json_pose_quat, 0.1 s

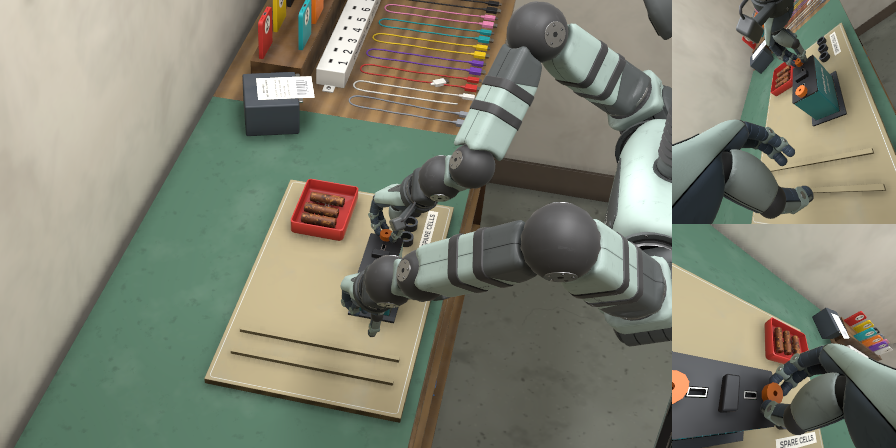R 478 -45 965, 1 1 -100, 78 -63 0, 15, tips 13 26 104, 21 54 105, 6 53 104, -8 37 47. L 466 193 998, 1 0 -100, -56 83 0, 34, tips 13 -16 104, 20 -63 105, 5 -63 105, -8 -34 55. Base. Camera 265 1357 2236, 16 -73 -66, -97 -23 2
{"right": {"position": [0.478, -0.045, 0.965], "rotation": [0.001, -0.902, -0.432, -0.004], "gripper": 0.015, "thumb": [0.013, 0.026, 0.104], "index": [0.021, 0.054, 0.105], "middle": [0.006, 0.053, 0.104], "ring": [-0.008, 0.037, 0.047]}, "left": {"position": [0.466, 0.193, 0.998], "rotation": [0.003, -0.295, 0.955, -0.002], "gripper": 0.034, "thumb": [0.013, -0.016, 0.104], "index": [0.020, -0.063, 0.105], "middle": [0.005, -0.063, 0.105], "ring": [-0.008, -0.034, 0.055]}, "base": [0.000, 0.000, 0.000]}

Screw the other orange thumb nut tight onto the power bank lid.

{"right": {"position": [0.478, -0.046, 0.965], "rotation": [0.001, -0.945, -0.326, -0.005], "gripper": 0.000, "thumb": [0.015, 0.034, 0.102], "index": [0.019, 0.048, 0.103], "middle": [0.005, 0.049, 0.103]}, "left": {"position": [0.466, 0.192, 0.998], "thumb": [0.012, -0.016, 0.104], "index": [0.020, -0.062, 0.105], "ring": [-0.008, -0.034, 0.054]}}
